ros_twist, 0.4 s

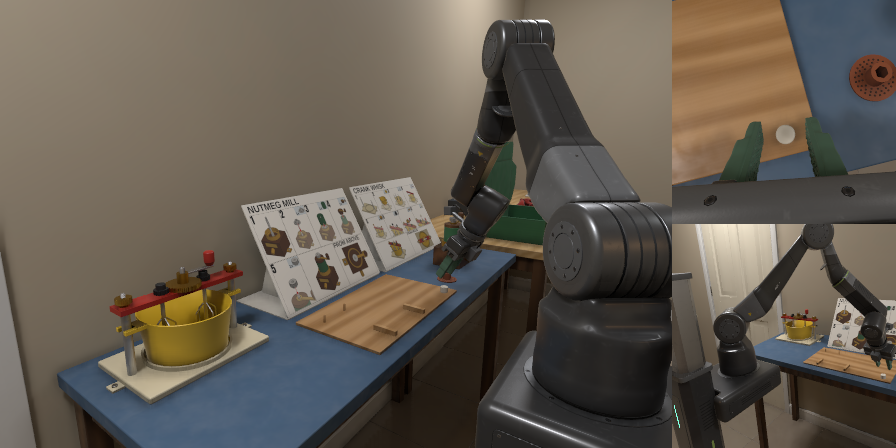R 449 -448 70, 49 -8 -87, -16 -99 0, 37. Base. Camera 33 582 434, 60 -77 -21, -79 -61 0

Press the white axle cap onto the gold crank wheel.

twist: {linear: {x: 0.001, y: 0.000, z: -0.003}, angular: {x: 0.00, y: 0.00, z: 0.00}}
gripper: {position: 0.037}
cmd_vel: {linear: {x: 0.000, y: 0.000}, angular: {z: 0.000}}
